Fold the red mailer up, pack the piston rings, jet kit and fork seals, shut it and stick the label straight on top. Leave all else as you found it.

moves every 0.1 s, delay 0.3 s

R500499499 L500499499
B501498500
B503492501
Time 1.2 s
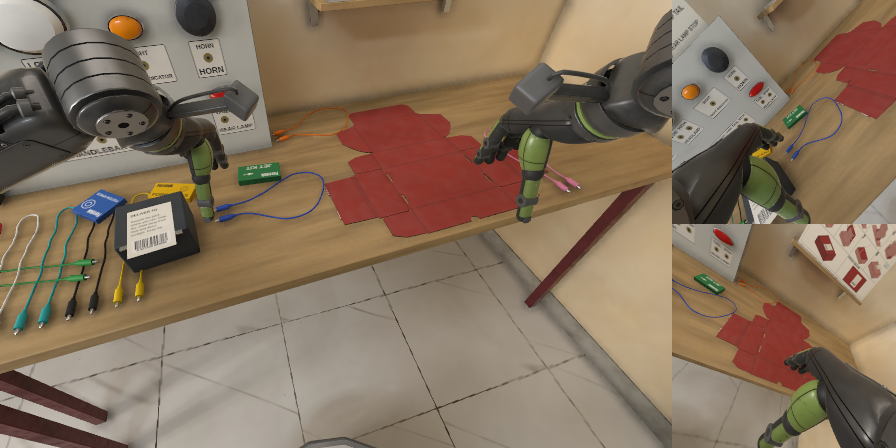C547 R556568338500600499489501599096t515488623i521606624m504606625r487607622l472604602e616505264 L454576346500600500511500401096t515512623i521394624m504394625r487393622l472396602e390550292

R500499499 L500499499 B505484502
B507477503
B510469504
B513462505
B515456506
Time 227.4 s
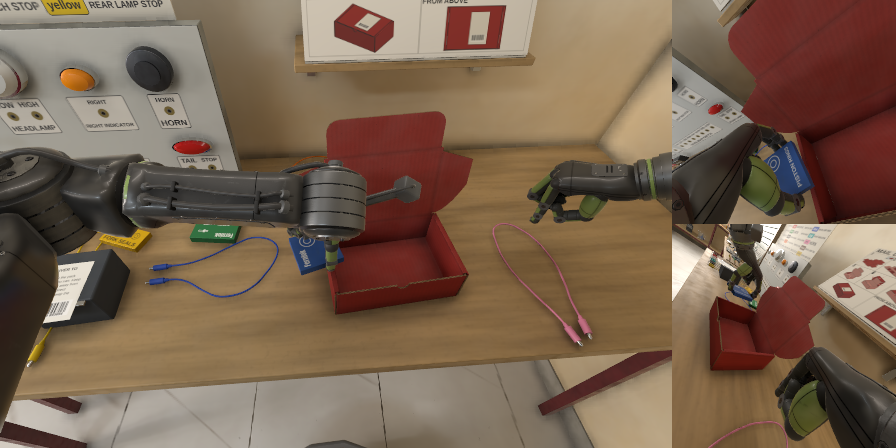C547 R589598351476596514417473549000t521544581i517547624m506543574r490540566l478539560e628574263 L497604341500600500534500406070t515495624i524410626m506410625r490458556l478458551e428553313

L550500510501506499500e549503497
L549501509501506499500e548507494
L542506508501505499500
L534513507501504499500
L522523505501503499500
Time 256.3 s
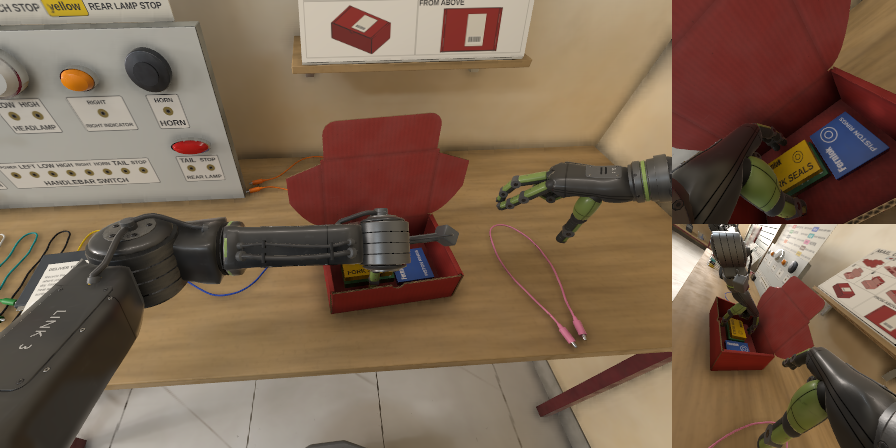C547 R586599351476596514418473550096t515488623i523601626m507606625r490540566l478539560e627575263 L514627347500600500516500401081t515501624i524406626m506406626r490460566l479461559e442575311

R490499498500502500500 L490499502500501500500 B496487506
R490499498 L490499502500502500500 B495486506
R490498498500501500500 L489499502 B495486507
R489498498500501500500 L489498502501501500500 B495485507
R489499499500502500500 L489499502501501500500 B495485507
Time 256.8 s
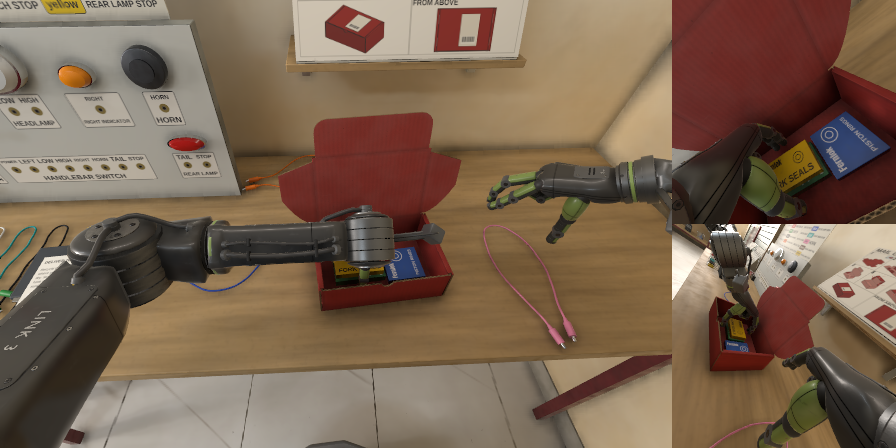C547 R582599351477596514419473552096t515488623i523601626m507606625r490540566l478539560e627575262 L510627348500600500514500401081t515501624i524406626m506406626r490460566l479461559e437575311

R489499499 L489499502500502500500 B494485507
R489498499501501500500 L489499502 B494485507
R489498499501501500500 L489498503500501499500 B495484507
R489498499500502500500 L489499503e491496499 B495484506
R489499500 L489500503500501500500 B495485506
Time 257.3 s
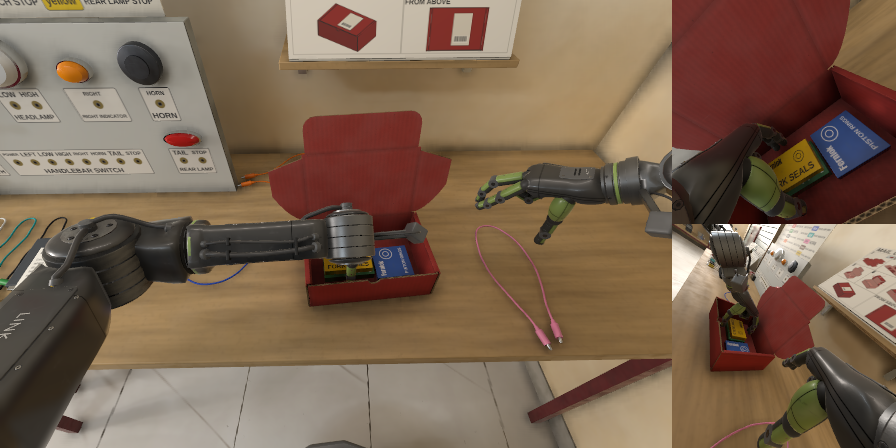C547 R576599351477596515420473554096t515488623i523601626m507606625r490540566l478539560e627575263 L504627350500600500511500401081t515501624i524406626m506406626r490460566l479461559e431574310

R490499499500501500500 L490499502500502500500 B495486506
R489499498500501500500 L490499502 B495487506
R490498499 L491498502500501500500 B495487506
R491498499501501500500 L491499502500501500500 B496488506
R492499499 L492499502500501500500 B496489505
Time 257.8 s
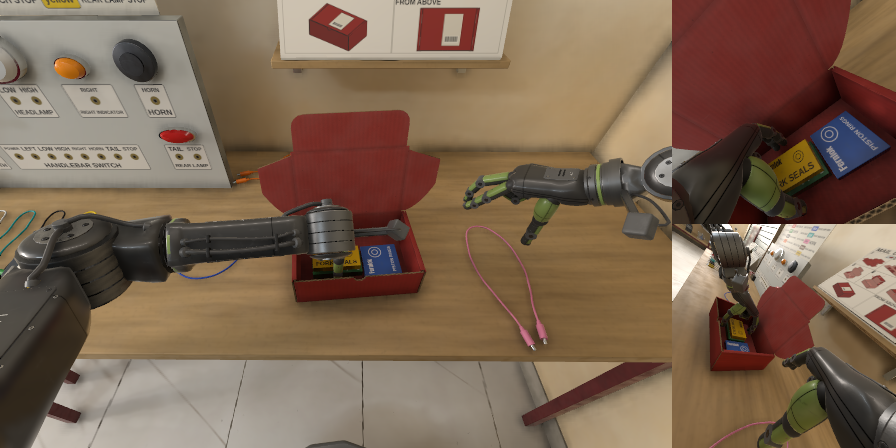C547 R571599351477596515422473556096t515488623i523601626m507606625r490540566l478539560e627575264 L499627352500600500508500400081t515501624i524406626m506406626r490460566l479461559e425573309

R493499499500501500500 L493499502500501500500 B497490504
R493498499500501500500 L493499501 B497491504
R494498500 L495499501 B498493503
R495498499 L496499500 B498495503
R496498499500501500500 L496499500500501500500 B498496502
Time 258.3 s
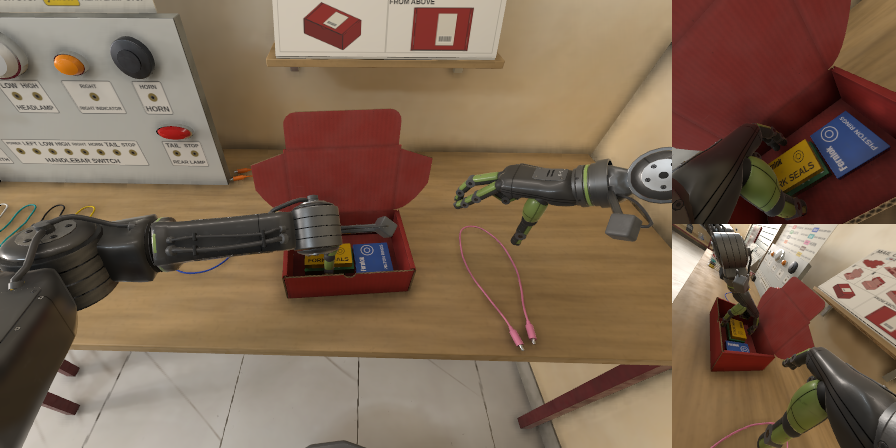C547 R567599351477596516423472557096t515488623i523601626m507606625r490540566l478539560e626576265 L495627354500600500507500400081t515501624i524406626m506406626r490460566l479461559e422573308

R497499499 B499497501
L498499499
L499499500
hold
hold
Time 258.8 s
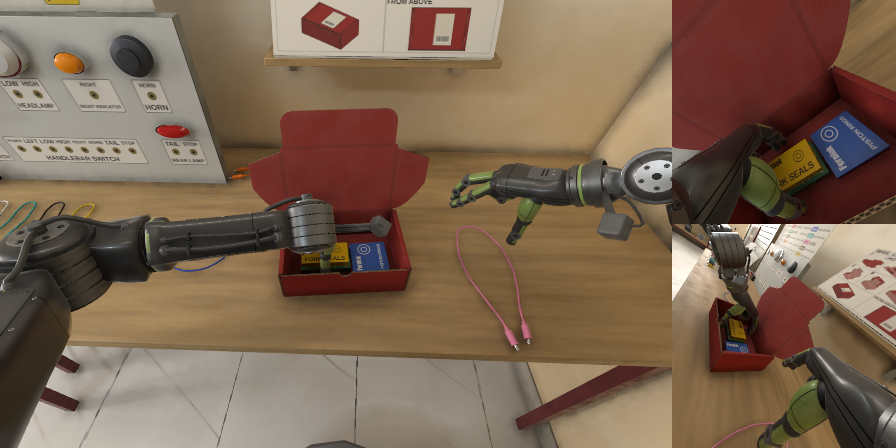C547 R565599351477596516423472558096t515488623i523601626m507606625r490540566l478539560e627576266 L493627354500600500506500400081t515501624i524406626m506406626r490460566l479461559e420573308

hold
R498502507502494503500t500504501i501501500m500498500
R495506515504487507500t500516501i501491500m500488500
R493508522505484508500
R493508526505484507500t499512500i500491499m500488500
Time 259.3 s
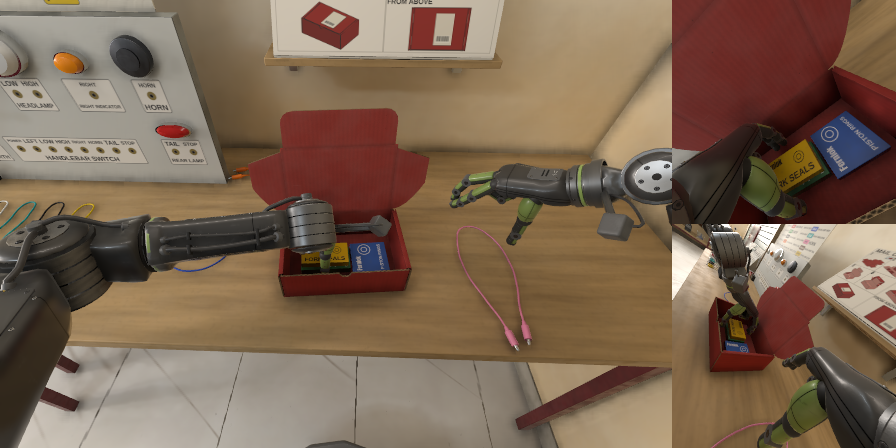C547 R566599351477596517423472557096t515488623i523601626m507606625r490540566l478539560e627576265 L493627354500600500506500400081t515501624i524406626m506406626r490460566l479461559e421573308

R493508532504483506500t499512500i500492499m500488500
R492507536503483505500t500507500i500490500m500488500
R492506536502485504500t500507500i500489500m500488500
R493505533501487504500t500504500i500495500m500495500
R492504529501488503500i500496500m500495500 L499500499500501500500
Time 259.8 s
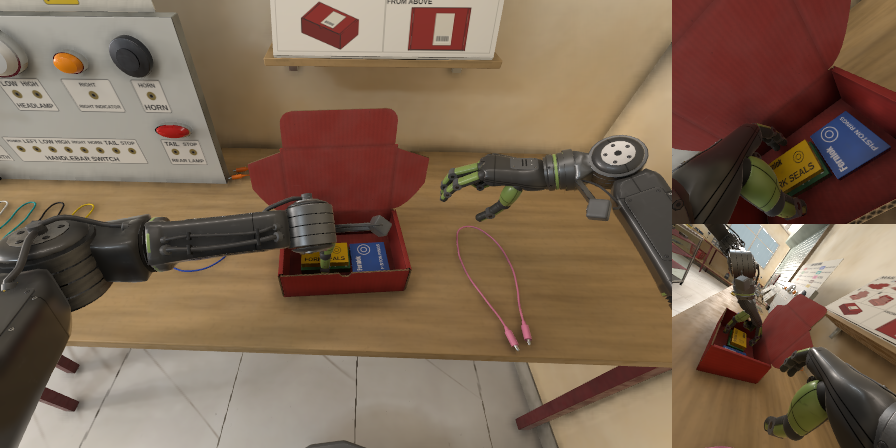C547 R563604366459590514415457530064t515509624i524587625m507588625r490540566l478539560e614590282 L493627354500600500506500400081t515501624i524406626m506406626r490460566l479461559e421573307

R486504524501490502500t500503500i500498500 L499502498500503500500
R479502517501492501500t501506499i499495499m500495499r500500499l500500499 L498505498500506500500t500503500i500496500m500496500
R473500506t500501500i500499500m500499500r499500500 L497508498500509500500
R474499499 L497509497500510500500
R486500497r500500501l501500500
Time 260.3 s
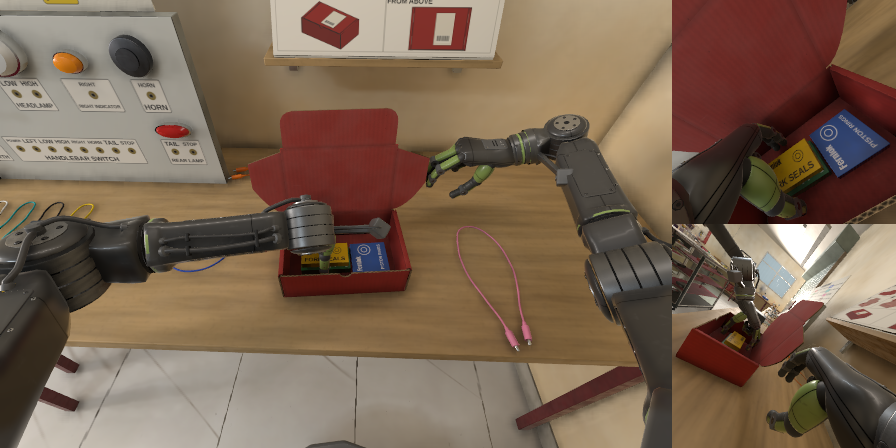C547 R557608382450587505414450509048t515515624i524578626m507578625r490540566l478539560e593583307 L493628354500600500502500400081t515502624i524405626m506405626r490460566l479461559e420573307

hold
hold
hold
L499500499
L499503499
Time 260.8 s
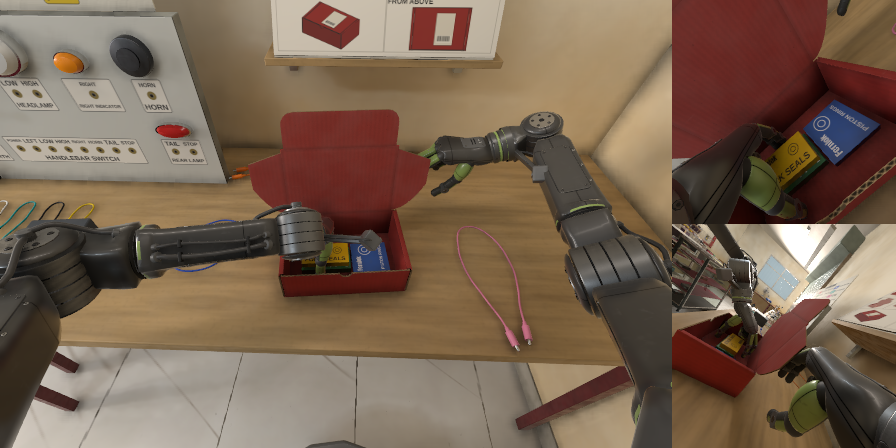C547 R549608383451587504413450507047t515515624i524578626m507577625r490540566l479539559e588583310 L493631353499600500492500400088t515505624i524402626m506402626r490460566l479461559e418574306

L499505499
L499508499500500500500m500499500
L499510499m500499500
L499512498
L499514497
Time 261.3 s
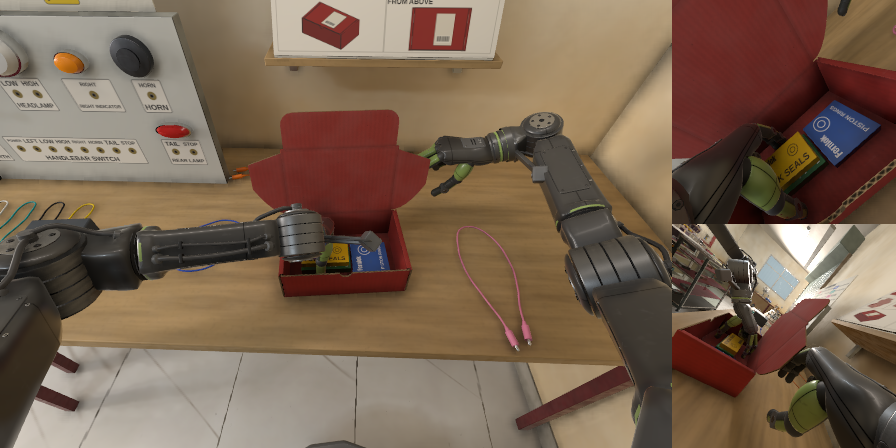C547 R549608383451587504414450507047t515515624i524578626m507577625r490540566l479539559e588583311 L493632354500600501492501400088t515505624i524402626m506403625r490460566l479461559e418574306

L498514497m501496501
hold
Lt501498501
Lm502495501
R499499496500501500500 L498515497t501497501
R501500486500504501500 L498516497m502494501
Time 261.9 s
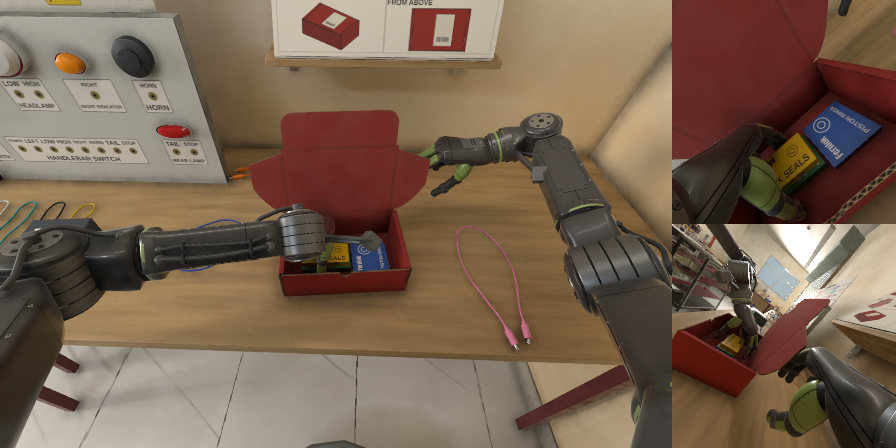C547 R549608384450587504414450507047t515515624i524578626m507577625r490540566l479539559e588583312 L493632355500600502492502400088t514506624i524402626m505404625r490460566l479461559e418575306

R502501477500506501500 L498517496m502493501
R502501473500508501500e530522464 Lt502496500
R499500473500510502500 Lm502492501
R497500473501511502500
R493500475501512502500 Lt502496501m502492501
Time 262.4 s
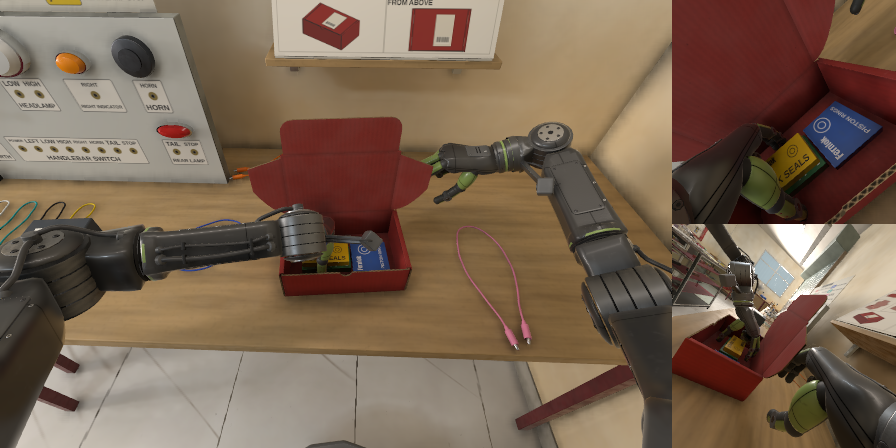C547 R549608377450586507414450513047t515515624i524578626m507577625r490540566l479539559e594590304 L493632355500600502492502400088t514506624i524402626m506404625r490460566l479461559e418575307

R488501477500514502500
R483500480500516503500i501502500 Lm503491501
R478498486501517503500 Lt503496501
R475495492501516502500
R473493498500515502500i502504500 Lm503491501
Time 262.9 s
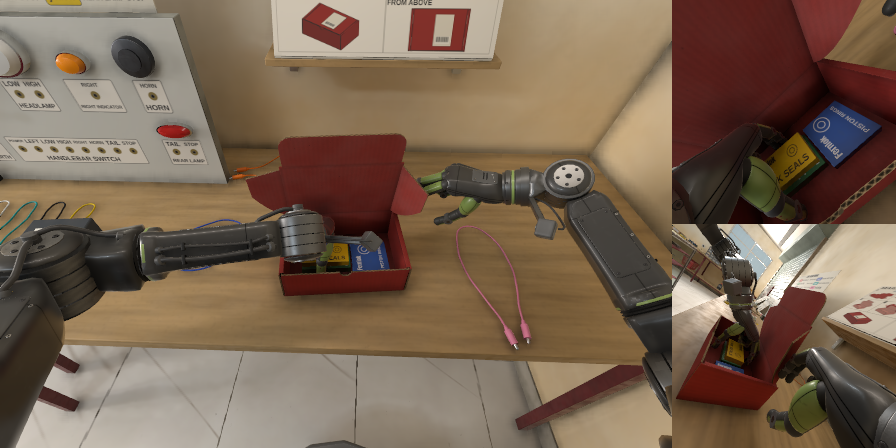C547 R546608364452585521421447532046t515515624i523576625m507577625r490540566l479539559e607598283 L493632355500600502492502400088t514505624i524402626m506403625r490460566l479461559e418575307

R474491502501514502500 Lm503490501
R473491504501513501500
R472492506501513501500i501503500m500502500 L498518498t503496502
R473494509502513501500i499500500m500504500 Lm503490500
R475496512502513501500i499498500 Lm503490500
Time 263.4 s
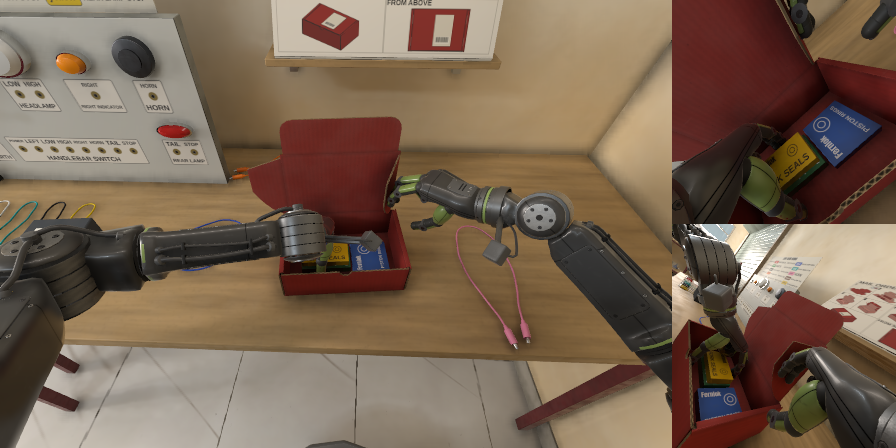C547 R533605362456583535436444552047t515515624i524578625m506575625r490540566l479539559e611600275 L493632356500600502493502400088t514505624i524402626m506403625r490460566l479461559e418575307

R479497518501510501500m500504500 Lt503498501m502492500
R485499519500506500500m500504501 Lt501493501i499503500m500502500
R492501513500503500500 Lt501485501i499508501m499508500r500500497l501499498
Lt501474502i499512502m499513500
Lt501474502r500500497l501500497
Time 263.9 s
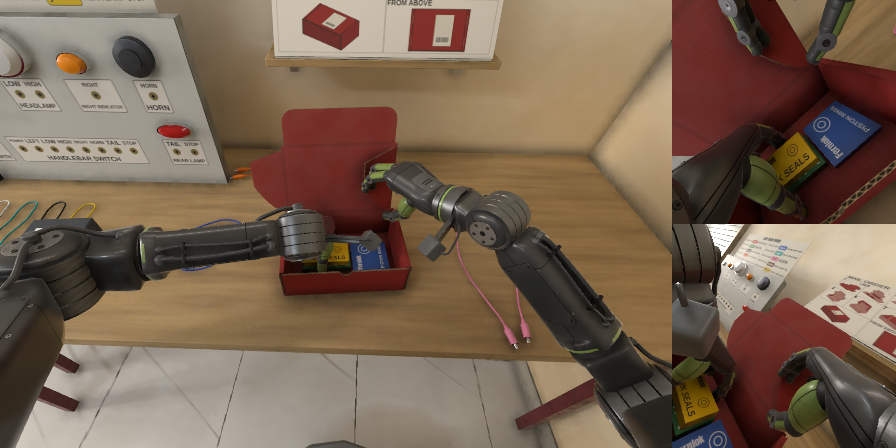C547 R521602367463581545449441563047t515515624i524578625m506577625r490540566l479539559e598609280 L493632356500600502492502400088t515504625i524402626m507401625r490460566l479461559e418575307

Rm501503500 Lt501480502i500506501m500510501r500500497l500500498
Lt502486501i500503500m500503501r500500497l500500498
L497519498t502490501i501501500m500500501r500500497l500500498
Rm500502501 Lt502492501i501500500m500499501r500500497l500499498
Lt502494501i501499500m500497501r500499498l500499498
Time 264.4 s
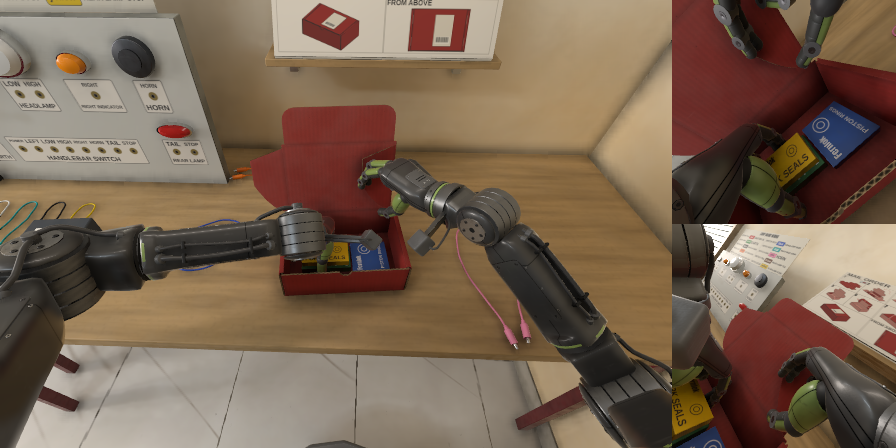C547 R520602369463581546450441563048t515515624i524578625m507578625r490540566l479539559e594611282 L494632356500600501492501400083t514504625i523406626m506407625r490460561l479461556e418575307

Rm500501501 Lt501495501i501498500
Lt501496501m500496501r499498501l500500501
Rm499501500 Lt501497500i501497499r499499502
Lr500500503l500501502
Lt501498500r500501503l501501502
L497518497m500495501l501501502
Li500499500r500500502
L497519497t502498501l500500502
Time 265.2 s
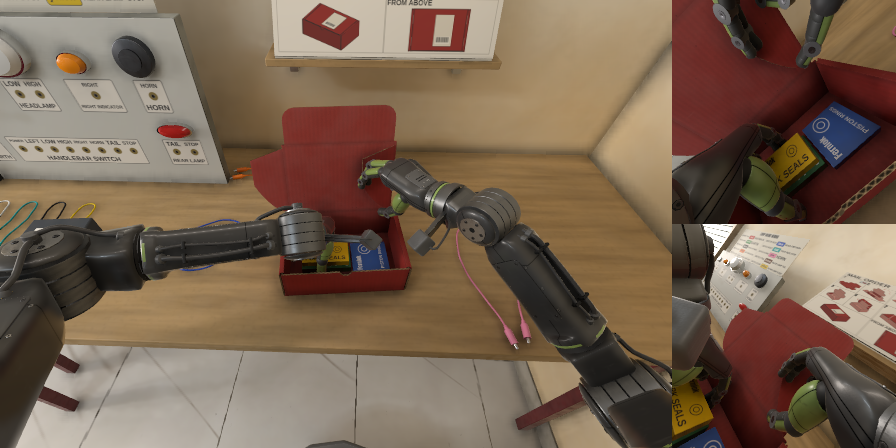C547 R520602369463581546450441563048t515515624i524578625m506578625r490540566l479539559e594611282 L494632356500600501492501400085t513505624i524404626m506407624r490459560l478460555e418575307

Lr500500502
Rm500500501
R504500498499499499500
R515500489499494499500
R522500479498493499500t500498500i500502500m500503500
R520499473496497498500m500503499
R513498470494503496500t500499500
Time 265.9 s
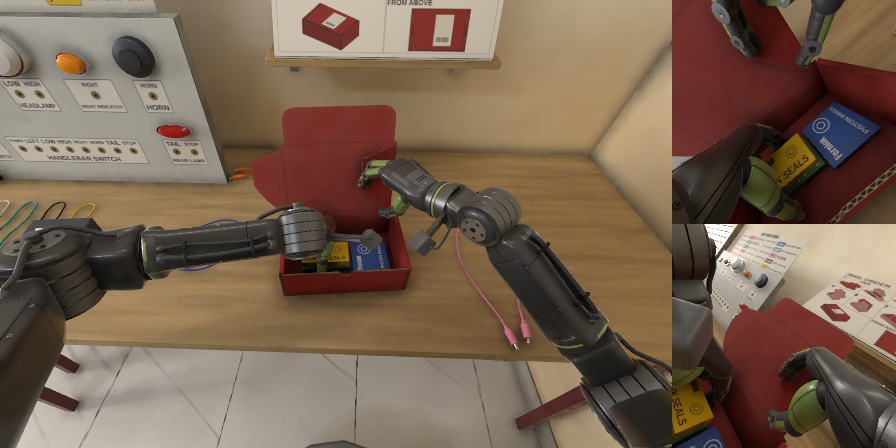C547 R521602368463581546449441563048t515515624i524578625m506578626r490540566l479539559e596610282 L494632356500600501492501400086t513506624i524403625m506408624r490459564l479461558e419575307

R506497468492509494500
R501497469491513493500 L496517496
R499497472491513494500m500499500 L496514496
R497498478491512495500t500490500i500510500m500509500 L496507497
R496498485492511495500t500483500i500517500m500516500 L496494497t501500500i500499500m500494501r500500501l500500501
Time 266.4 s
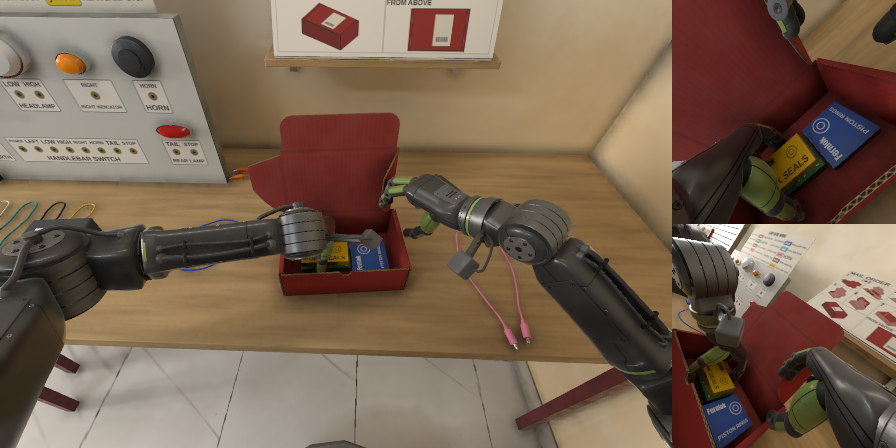C547 R529601353468587539446450568051t515514624i524580625m506581625r490540566l479539559e607605273 L493632356500600501492501400086t513506624i524403625m506408624r490459564l479461558e418575307

R493499492494510496500 L496477498t501497500i500501500m500501501r500500502
R491499496494509497500i500507500 L497458499500501499500t501486501i499507501m500509500r500500499l501500500e494476504
R490500498494508497500m500502500 L495453497500502499500t501472501i499514502m500517500r500500497l501500497
R490500500495507497500 L490459496501505499500t500501500i500501500m500499501r500500501l500500501
R489501502495507497500 L484470497503508499500t499500499i501504499m500506501
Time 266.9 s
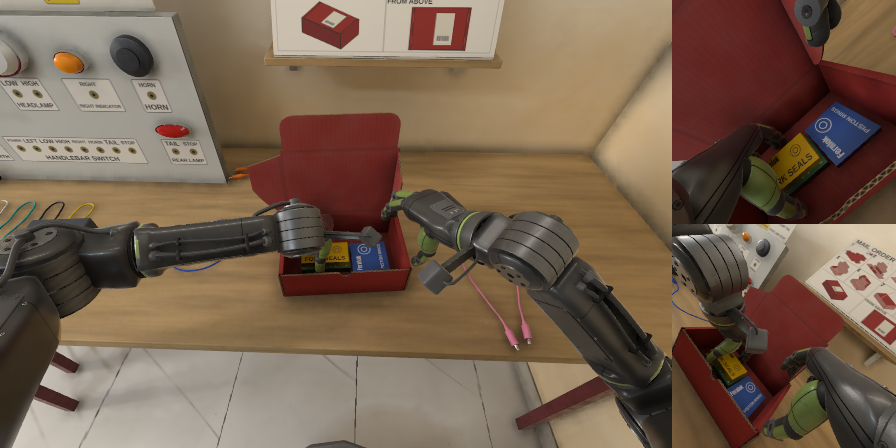C547 R529601342484594531459465584080t515500625i524595625m506595625r490540566l479539559e601608277 L493628354500600500492500400086t515504624i524402625m506403625r490459565l478461559e417573306

R488501504495507498500 L477481498505512497500t499498499i501504499m500505500
R486503508493506497500t500496500i500504500m500504500 L472490498505514496500t500495499i500508499m500511499
R481505515490506496500 L469495497506515496500t500498499i500510499m500506499
R477507522488506496500 L469496497506516496500t500497500i500504500m500503500
R475508525487505497500 L469497498506517496500t500501500m500500501e464495469
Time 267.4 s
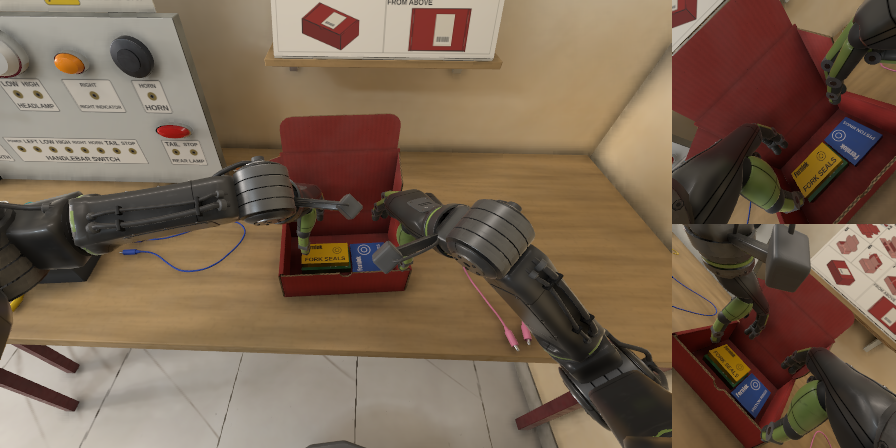C547 R524603342492597523471476593085t515497624i524596626m506597625r490540566l479539559e589610288 L486610353503600504480505402061t515490625i524413626m506416626r490460566l478461560e406564303

R479507522489504497500 L469497498506517495500t501492499i500503500m500504499r500500499l501500499
R489503511494502498500 L469496497506517495500t500499500i500503500m500501500r500501500l501500500
L470496497506516496500t501491499i499505499m500504499r500500499l500500499
L471496497507516496500t500501500i500501500m500498500r500500501l500500501
R502499499 L471496498507516496500i500499500m500498500
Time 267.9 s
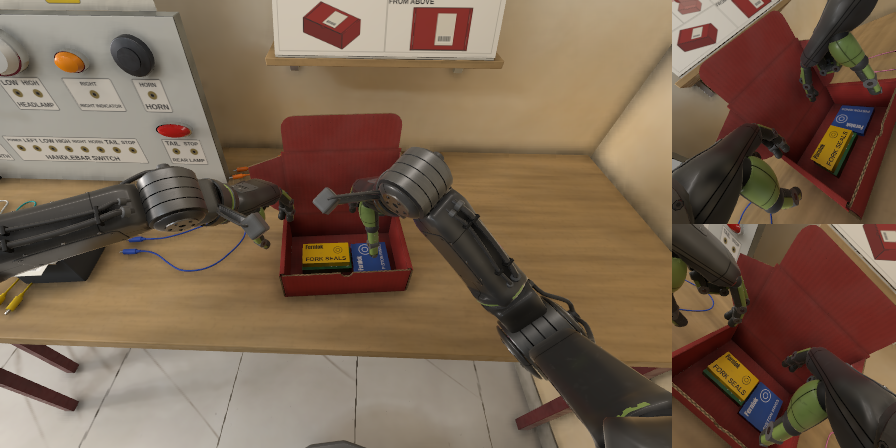C547 R514607353500600501480499598093t515493624i524600626m506600625r490540566l479539559e571606302 L470607353513598513452518414049t515486624i524420626m506422625r490459566l479461560e386562286

L471496500506515496500
L472497500506515496500e492514481
L471497499506516496500r500500499l500500499
L474497498506516496500
L486497498504510498500
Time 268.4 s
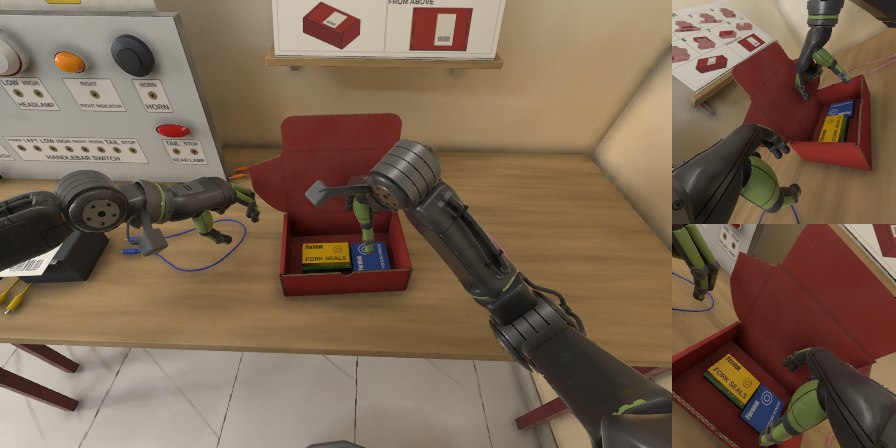C547 R513607354500600500480500598093t515493624i524600626m506600625r490540566l479539559e570605303 L454605353526595519431532434046t515483624i524422625m506422625r490460567l479461560e376560272

L497498498
hold
L502499499500500500500
hold
hold
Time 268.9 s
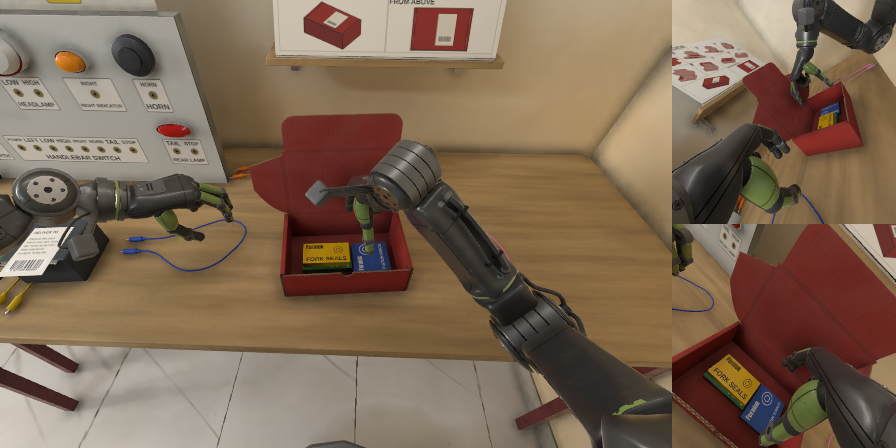C547 R513607354500600500480500598093t515493624i524600626m506600625r490540566l479539559e570605303 L444604352534592520422540452047t515484624i524422625m506422625r490460566l479461559e374566266

hold
hold
R502499499 L503499499
R503499499
L503498499
hold
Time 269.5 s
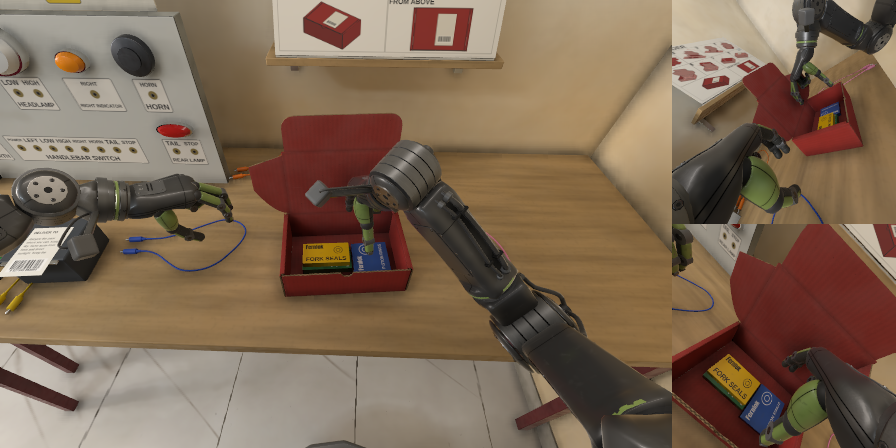C547 R513607354500600500480500598093t515493624i524600626m506600625r490540566l479539559e570605303 L444605352535592520422540452047t515484624i524422625m506422625r490460566l479461559e374566266

L501499499
hold
R501508499 L501500507501503499500
R500529500 L501502525502510497500
R501544500 L503505538502515496500
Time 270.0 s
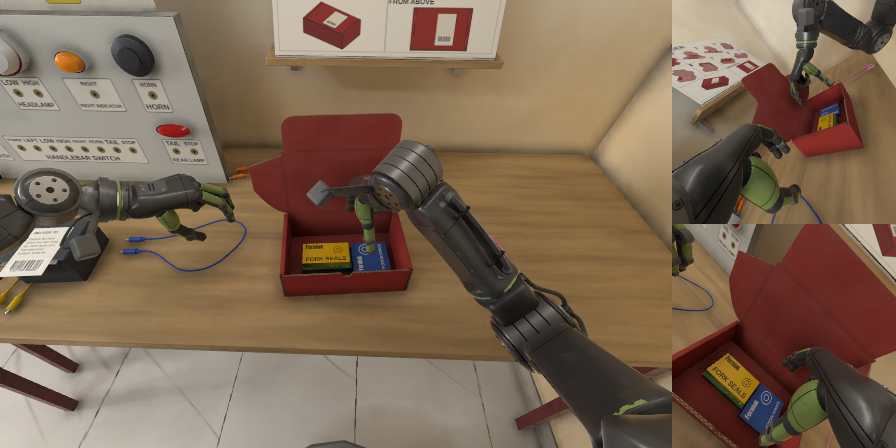C547 R514607354500600500480500598093t515493624i524600626m506600625r490540566l479539559e570605303 L444604352535592520422540452047t515484624i524422625m506422625r490460566l479461559e374566267

R501542500 L504505540502516496500
R501533500 L504504537502514496500e540506547
R501524499 L507502531502512497500
R501517498 L513502525502510498500
R501510498 L522501516501506498500
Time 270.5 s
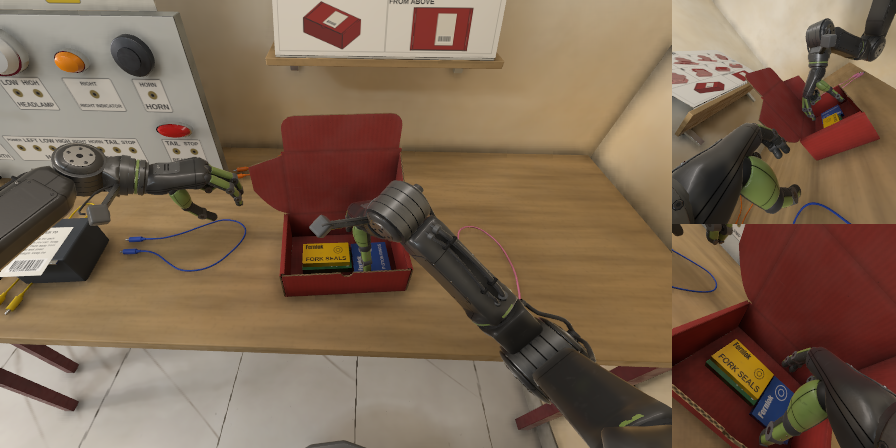C547 R513624354501600500480500598093t515493624i524600626m506600625r490540566l479539559e573611295 L445607368544588514416547472047t515484624i524422625m506422625r490460566l479461559e386573282

R501503499 L529500507
L522499501501500501500
hold
L500499499500500500500
hold
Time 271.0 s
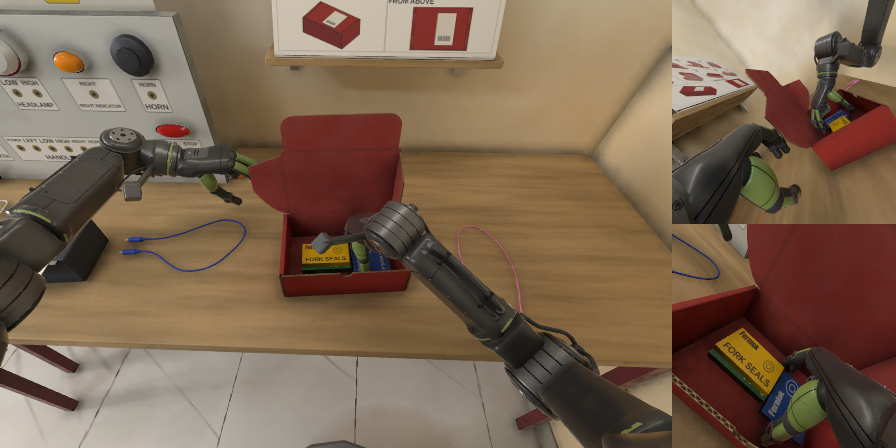C547 R513631354500600500480500598093t515493624i524600626m506600625r490540566l479539559e575614291 L456608377550586509415550483047t515484624i524422625m506422625r490460566l479461559e404573298

L501499499
hold
R500501499
R500504499
R500506499
R501506499
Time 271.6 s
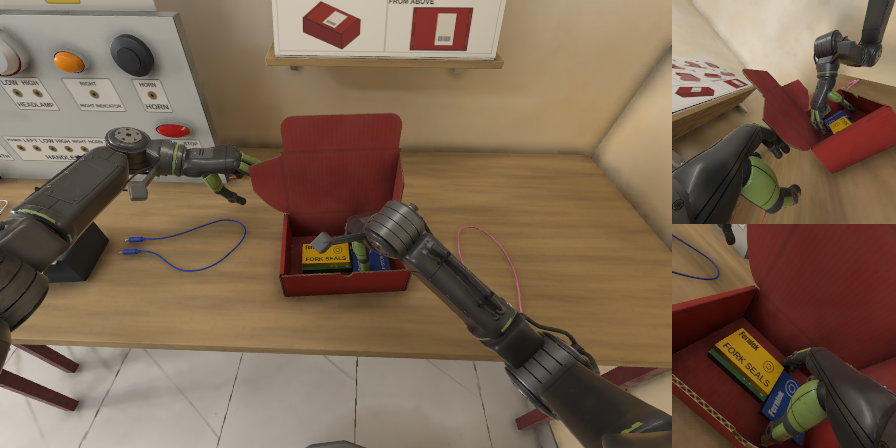C547 R513631354500600500480500598093t515493624i524600626m506600625r490540566l479539559e575614291 L457608378549586510415550484047t515484624i524422625m506422625r490460566l479461559e404574299

R501509499
R501511499
R501513498t501501500
R502515498t501502500
Rm500502502
